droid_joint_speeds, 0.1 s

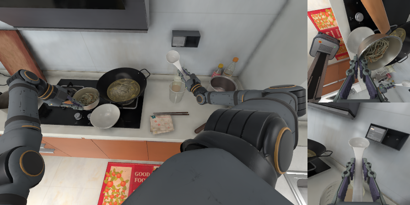R joints -41 71 85 91 47 148, 476 -621 1059, 95 -30 6, -30 -89 35, 20. L joints 65 -16 29 18 -93 -129, 640 -37 1056, -9 -40 -91, 60 -75 28, 2. Torso joints 843. Camera 111 -54 1570, 46 -42 -79, -67 -74 0

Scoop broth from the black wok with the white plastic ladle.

[0.05, 0.14, 0.33, -0.27, -0.27, 0.04, 1.00, 0.00, 0.00, 0.00, 0.00, 0.00, 0.00, 1.00, 0.000]
